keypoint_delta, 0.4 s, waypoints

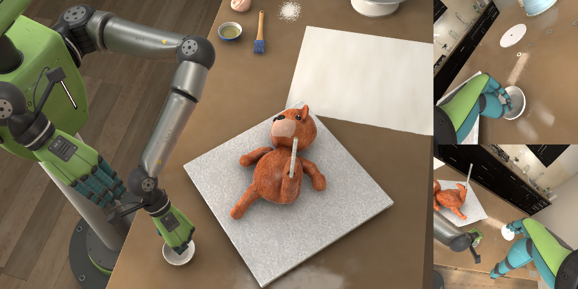R -294 761 415, 0 100 0, 88 0 -48, 96, tips 15 -12 123, 21 106 124, 4 106 125, -13 107 122, -28 104 102. L -192 1136 408, 0 100 1, -63 0 77, 2, tips 15 -35 124, 16 -58 126, 7 -45 63, -10 -43 56, -22 -42 51. Camera 1183, -7 84 53, 100 8 0

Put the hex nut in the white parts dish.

R500500500 L500509500502500496496500503t501483494i503518493m500500500r500500500l500500500
